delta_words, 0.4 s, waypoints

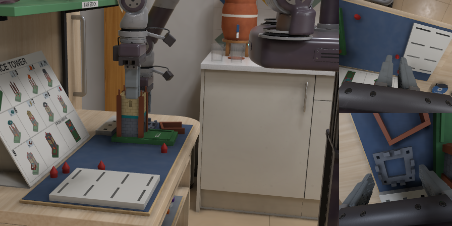R -79 410 1615, 0 100 0, -18 0 -98, 94. L -84 258 1208, 0 100 0, -13 0 -99, 16. Base. Camera 467, 1 25 97, 100 -2 0

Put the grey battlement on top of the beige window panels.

R right 1 down 34 cw 1 L right 0 B500500500
